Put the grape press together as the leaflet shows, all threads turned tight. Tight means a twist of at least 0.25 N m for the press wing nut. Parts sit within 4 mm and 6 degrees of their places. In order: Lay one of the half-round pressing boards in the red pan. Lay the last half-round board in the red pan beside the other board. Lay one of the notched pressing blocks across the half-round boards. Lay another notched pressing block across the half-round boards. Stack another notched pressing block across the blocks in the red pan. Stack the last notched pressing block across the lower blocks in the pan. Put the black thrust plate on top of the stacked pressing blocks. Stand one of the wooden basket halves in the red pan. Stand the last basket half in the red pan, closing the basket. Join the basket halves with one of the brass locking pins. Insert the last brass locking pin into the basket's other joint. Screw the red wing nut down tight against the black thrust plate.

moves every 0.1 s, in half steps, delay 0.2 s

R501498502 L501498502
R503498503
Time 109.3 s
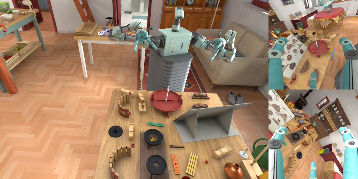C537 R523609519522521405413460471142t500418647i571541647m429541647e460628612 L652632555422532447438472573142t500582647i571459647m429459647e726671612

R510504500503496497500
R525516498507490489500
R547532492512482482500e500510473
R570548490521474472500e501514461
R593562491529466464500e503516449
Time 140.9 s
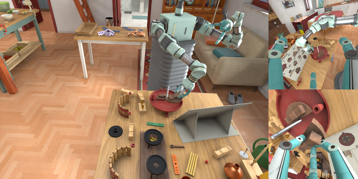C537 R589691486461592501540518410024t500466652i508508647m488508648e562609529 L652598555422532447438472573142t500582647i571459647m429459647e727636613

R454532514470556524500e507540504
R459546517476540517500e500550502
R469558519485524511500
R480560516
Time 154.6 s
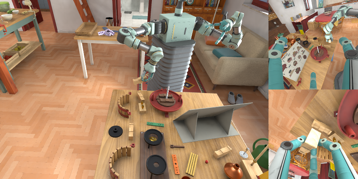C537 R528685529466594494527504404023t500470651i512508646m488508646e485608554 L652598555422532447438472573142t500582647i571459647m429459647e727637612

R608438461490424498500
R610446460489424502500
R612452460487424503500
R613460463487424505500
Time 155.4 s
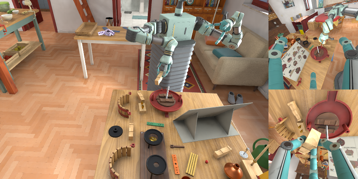C537 R562668518484592464589497454023t500470651i511508646m488508646e502601542 L652598555422532447438472573142t500582647i571459647m429459647e727637613

R576532483480442514500
R556552488485456511500
R536566494488470507500
R519576498493482504500
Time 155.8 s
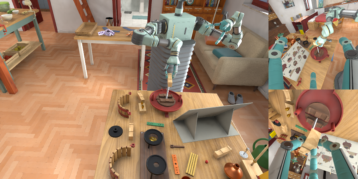C537 R577669513493587451599501488023t500470651i512508646m488508646e512604536 L652598555422532447438472573142t500582647i571459647m429459647e727637613

R508580502
R501582502
R499582504
R498582501
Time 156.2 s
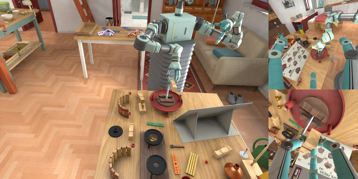C537 R582680512497584446600504502023t500470651i512508646m488508646e516614534 L652598555422532447438472573142t500582647i571459647m429459647e727637613

R498580501
R500570502
R499556504
R499534504
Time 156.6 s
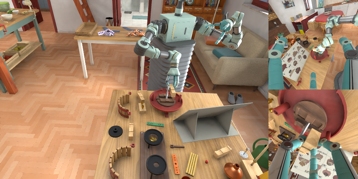C537 R582693512497584446600505502023t500470651i512508646m488508646e517623535 L652598555422532447438472573142t500582647i571459647m429459647e727637613

R499518504
hold
hold
hold
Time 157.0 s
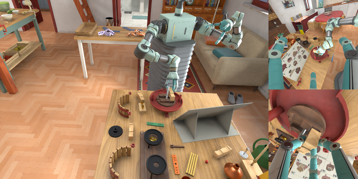C537 R582701512498584446600504502023t500470651i512508646m488508646e518628535 L652598555422532447438472573142t500582647i571459647m429459647e727637613

hold
R500496502
R500498502
R498508501500504500500
R498520500500508502500
R498528500500510502500
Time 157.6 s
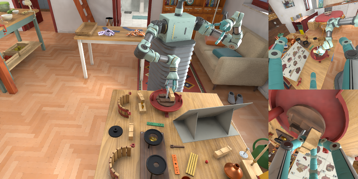C537 R582701512498584446600504502023t500470651i512508646m488508646e518628535 L652598555422532447438472573142t500582647i571459647m429459647e727637613

R498526500
R500516502
hold
hold
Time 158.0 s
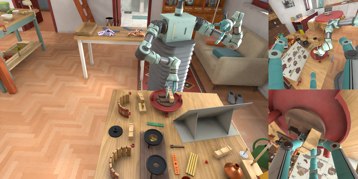C537 R582705511495584446600505498023t500470651i511508646m488508646e519631535 L652598555422532447438472573142t500582647i571459647m429459647e727637613

hold
hold
R501496502500506500500
R506496501500512502500
hold
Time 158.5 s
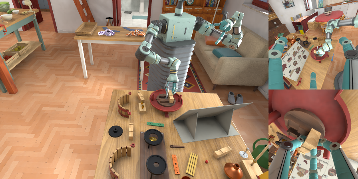C537 R582706512494584446600505498023t500470652i511508646m488508646e520632535 L652598555422532447438472573142t500582647i571459647m429459647e727637613

R502498500
hold
R498498501500500500500
hold
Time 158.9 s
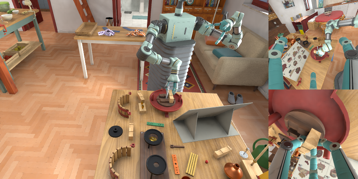C537 R582706511491584446600506493023t500470652i511508646m488508646e522632534 L652598555422532447438472573142t500582647i571459647m429459647e727637613

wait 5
R498498501
hold
hold
Rt500490498i506503499m494503499
Rt500493497
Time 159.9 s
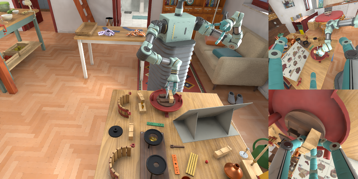C537 R582706511491584446600506493023t500470652i511508646m488508646e522632534 L652598555422532447438472573142t500582647i571459647m429459647e727637613

Rt500493497
Rt500489498i507505500m494504499
R500498502t500494500i509506501m493504501
Rt500498501i511507502m495503501
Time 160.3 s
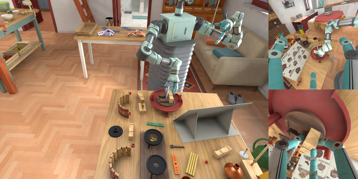C537 R582706511491584446600506493034t500463649i516510645m484510645e522632535 L652598555422532447438472573142t500582647i571459647m429459647e727637613

Ri511506504m498501502
Rt500502501i507504503m500500501
Ri504501503
Ri502500502
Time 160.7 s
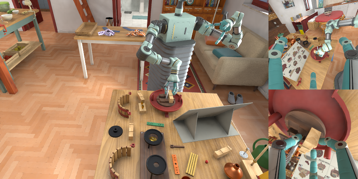C537 R582706511491584446600506493045t500457649i520513645m478514646e522632534 L652598555422532447438472573142t500582647i571459647m429459647e727637613

Ri500498502
Ri499498502
Ri500498502
Ri502500502
R498496501i506502502
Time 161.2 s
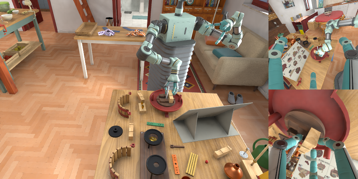C537 R582706511491584446600506493042t500458650i517510646m478513646e522632534 L652598555422532447438472573142t500582647i571459647m429459647e727637613

R498476501i509504502
R495454503i510505502
R482442508500496500500i509505501
R466442515500494498500t500503499i500500499m499500500
R446454518500490498500t500505498i496498499
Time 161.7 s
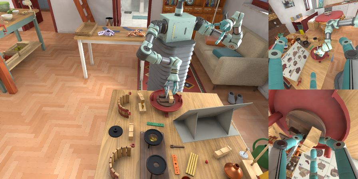C537 R582704511491584446600506493046t500458650i523513648m478513646e522630534 L652598555422532447438472573142t500582647i571459647m429459647e727637613

R432466519500486498500t500506498i493496498
R422478511500484498500i493496498
R411490502500482498500i492488496
R400498497502482499500i496487498
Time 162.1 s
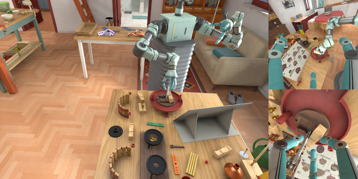C537 R576696513494584446600505497045t500463648i522519648m478513646e513625537 L652598555422532447438472573142t500582647i571459647m429459647e727637613

R384506496502480500500
R379510501500478498500
R375516510501478496500i499499500m498499501
R371522526499478496500t500501499
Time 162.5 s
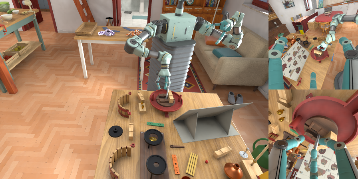C537 R563695513500585447600504507040t500465648i518514647m478514646e495623547 L652598555422532447438472573142t500582647i571459647m429459647e727637613

R369528542499478496500
R375536561499476498500
R384544574499478498500
R404552578499480498500
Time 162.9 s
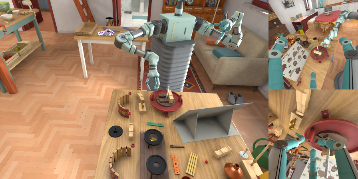C537 R543699515508585447598501518039t500466647i518513647m476513647e476621565 L651598555422532447438472573142t500582647i571459647m429459647e726637612

R425556575499484498500
R448552556499488498500
R465546537
R481530520
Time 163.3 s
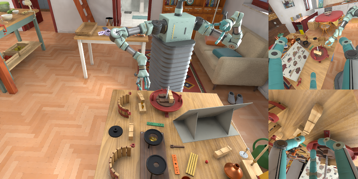C537 R527706526515584448596500529039t500466647i518513647m476513647e466617582 L651598555422532447438472573142t500582647i571459647m429459647e727637613

hold
hold
hold
hold
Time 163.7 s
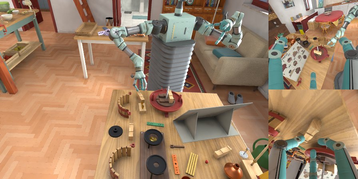C537 R523713530517584448595500532039t500466647i518513647m476513647e465616584 L652598555422532447438472573142t500582647i571459647m429459647e727637612

hold
hold
hold
R504496501
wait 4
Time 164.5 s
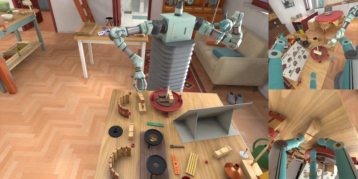C537 R523713530517584448595500532039t500466647i518513647m476513647e465617584 L652598555422532447438472573142t500582647i571459647m429459647e727637612

Rt500489500i499495499m505497499
Ri500497500
hold
Ri501501500
hold
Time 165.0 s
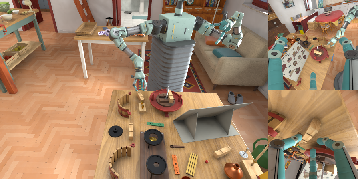C537 R523713530517584448595500532041t500457647i517510646m480511646e465617584 L652598555422532447438472573142t500582647i571459647m429459647e727637612

Rm501500500
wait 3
R502516500
R500534498
R501550496
R497556495
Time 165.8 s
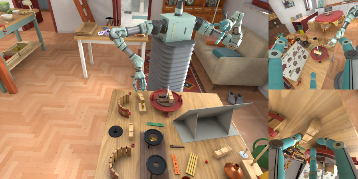C537 R523714530517584448595500532042t500455647i518511646m482511646e465617584 L652598555422532447438472573142t500582647i571459647m429459647e727637612

R497550497
R494540499
R496524501
hold
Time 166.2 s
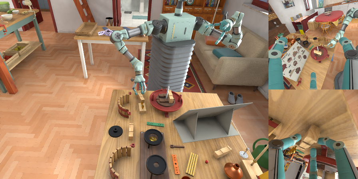C537 R523722529517584448595500532042t500455647i518511646m482511646e468621579 L652598555422532447438472573142t500582647i571459647m429459647e727637612

R500502502
hold
hold
Rt500512501i494497501m506496501
Rt500507504
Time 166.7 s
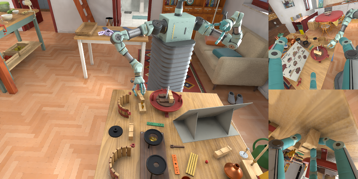C537 R522725529517584448595500532042t500455647i518511646m482511646e469622577 L652598555422532447438472573142t500582647i571459647m429459647e727637612

Rt500507503i494497500m506497500
Rt500509502m503498499
Rt500513500
Rt500514500i499499500
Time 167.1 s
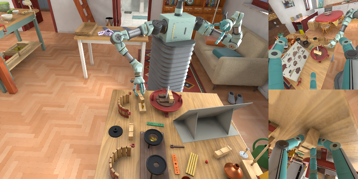C537 R522725529517584448595500532028t500463650i513508647m487508647e469622577 L652598555422532447438472573142t500582647i571459647m429459647e727637612

Rt500515498m502497499
R501498502t500518496i499495499m502494498
Ri499492498m503491498
Ri498488496m503487496
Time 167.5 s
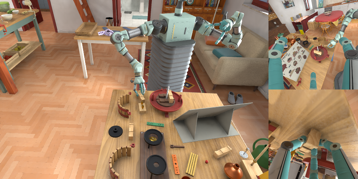C537 R522724529517584448595500532025t500471651i512510648m488511647e469622577 L652598555422532447438472573142t500582647i571459647m429459647e727637612

Ri497486495m505485495
Ri496486495m507484494
hold
hold
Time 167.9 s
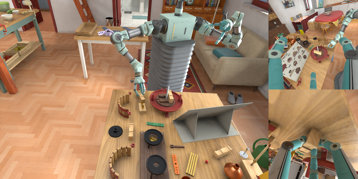C537 R522724529517584448595500532023t500471652i512509647m488509647e469622577 L652598555422532447438472573142t500582647i571459647m429459647e727637612

R502474500
R504448499
R510410492500502500500
R518384486500506500500
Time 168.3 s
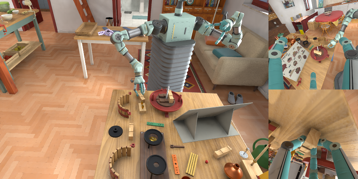C537 R522723529517584448595500531023t500469652i512507647m489508647e469622577 L652598555422532447438472573142t500582647i571459647m429459647e727637612

R527372465502510500500
R537372447501514502500
R555388433501516502500
R572406428501520502500e537504422
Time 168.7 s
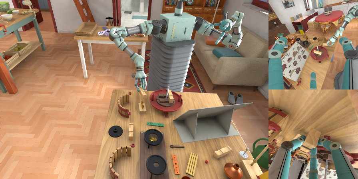C537 R524707525515584448596500528023t500469652i512507647m489508647e466616583 L651598555422532447438472573142t500582647i571459647m429459647e727637612

R593430435501524502500
R605448446500526502500
R613470463500526502500
R618488480498526501500
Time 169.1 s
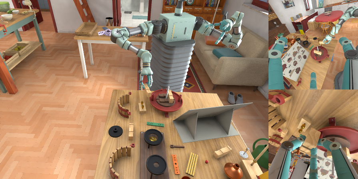C537 R535693514509585448598501518023t500469652i512507647m489508647e469616575 L651598555422532447438472573142t500582647i571459647m429459647e727637613

R614504496498526501500e614526379
R609516509498524501500
R595528514498522501500
R581536515498520501500
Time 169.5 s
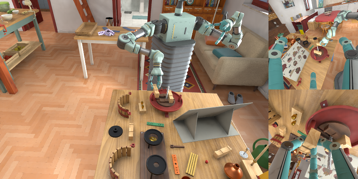C537 R553692511501585447600502504023t500469652i512507647m489508647e484620556 L652598555422532447438472573142t500582647i571459647m429459647e727637613

R562540508498516501500
R545536502
R527526500
hold
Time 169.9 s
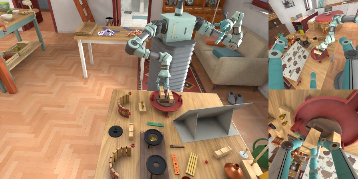C537 R565698512494584446600503494023t500469652i512507647m489508647e500625544 L652598555422532447438472573142t500582647i571459647m429459647e727637613

hold
hold
hold
hold
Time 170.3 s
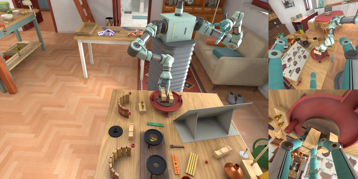C537 R567700512494584446600503492023t500469652i512507647m489508647e505628541 L652598555422532447438472573142t500582647i571459647m429459647e727637613

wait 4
R500510500497506503500
R502522499494512507500
R502530499494512509500
R502526499
R500516498497506503500i499500500
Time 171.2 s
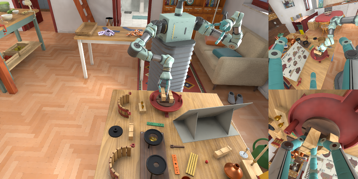C537 R567702512491583446599504490023t500469652i512507647m489508647e506629541 L652598555422532447438472573142t500582647i571459647m429459647e727637613

Ri498501500m504490496
R500506500m503490497
Ri498499500m502490497
Ri499497500
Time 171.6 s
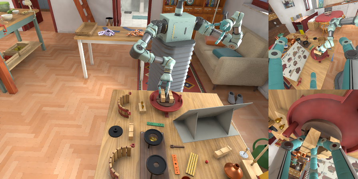C537 R567705512487582444599506486022t500469652i512508647m490508647e509631540 L652598556422532447438472573142t500582647i571459647m429459647e727637613

Ri500495499m501489497
hold
R500500500501500502500
R500498500
R500502500501498504500
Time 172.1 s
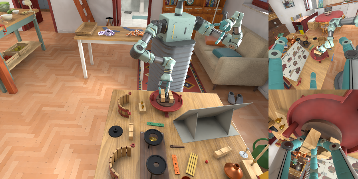C537 R567705512486582444599507486022t500469652i511508647m491508647e510631539 L652598555422532447438472573142t500582647i571459647m429459647e726637613

R500506500
R500508500
R500508500502500500500
Ri501498500
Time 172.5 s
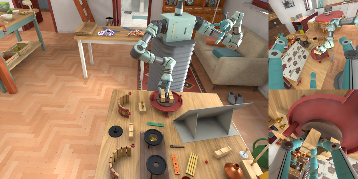C537 R567705512485581444599508486022t500469652i511508647m491508647e511631539 L652598555422532447438472573142t500582647i571459647m429459647e727637613

Ri502497500
Ri504495500
Ri505494500
R500504500i505493500m501491498
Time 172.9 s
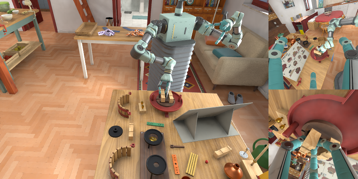C537 R567705512485581444599509486022t500469652i511508647m491508646e511632539 L652598555422532447438472573142t500582647i571459647m429459647e727637613

R500500500501500502500i505491500
R500498500503498507500
R500502500
R500508500
hold
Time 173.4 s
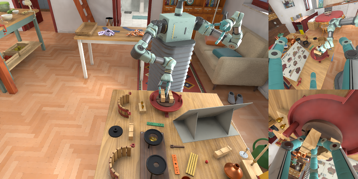C537 R567705512484581444599511487022t500469652i513508647m492508647e511632539 L652598555422532447438472573142t500582647i571459647m429459647e727637613

hold
hold
hold
R500502500501502502500
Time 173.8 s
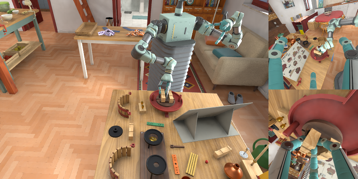C537 R567705512483581444598512487022t500469652i513508647m492508647e512632538 L652598556422532447438472573142t500582647i571459647m429459647e727637613

R500498500500504502500
R500502500i499498499
R500506500500504502500i498497499
R500508500i497496498
Ri496494498
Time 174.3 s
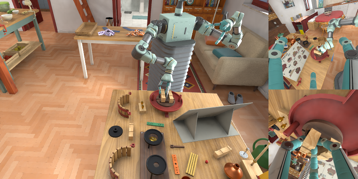C537 R567705512482581444598512486022t500469652i513508647m492508647e513632538 L652598555422532447438472573142t500582647i571459647m429459647e727637613

Ri497493497m500493498
Ri497491497
hold
hold
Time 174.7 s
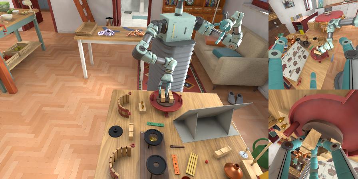C537 R567705512481580443598513485021t500469652i511508646m492508646e514632538 L652598556422532447438472573142t500582647i571459647m429459647e727637613

R498500501500496502500
R495496503499492506500
R493502503
R495506503i501497500
R495508503i502495500
Ri503492500
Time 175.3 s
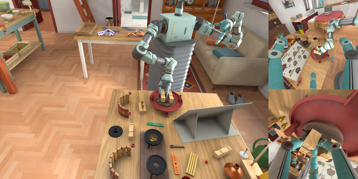C537 R567705512481579442598515488021t500470652i511509647m492508646e514632538 L652598555422532447438472573142t500582647i571459647m429459647e727637613

R498506501502500500500i504490500
R498506501m502492498
hold
hold
R498498501
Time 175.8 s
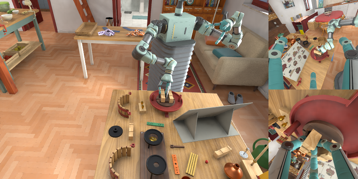C537 R567706512481579442598516488022t500470652i510510647m491509647e514633538 L652598555422532447438472573142t500582647i571459647m429459647e727637613

R498492501
R495492503499498504500
R495492503499496506500
hold
hold
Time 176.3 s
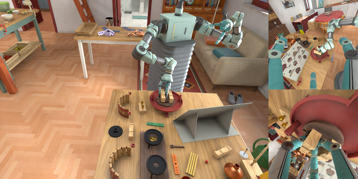C537 R567705512480579442598516489022t500471652i512509648m492509647e514632538 L652598555422532447438472573142t500582647i571459647m429459647e727637613

hold
hold
hold
R500496502498500491500
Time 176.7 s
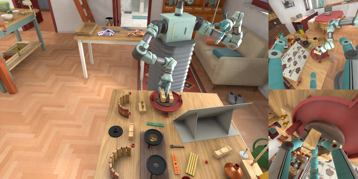C537 R566705512480578441598518490022t500471652i513509648m493509646e514632538 L652598555422532447438472573142t500582647i571459647m429459647e727637613

R500496502497500485500
R499502504498500483500
R499508504499500487500
R501508502500500492500
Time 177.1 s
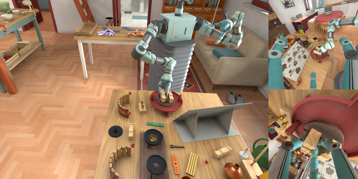C537 R566705512483579441598514490022t500471652i513509648m493509646e512632538 L652598555422532447438472573142t500582647i571459647m429459647e727637613

hold
hold
hold
R500502502
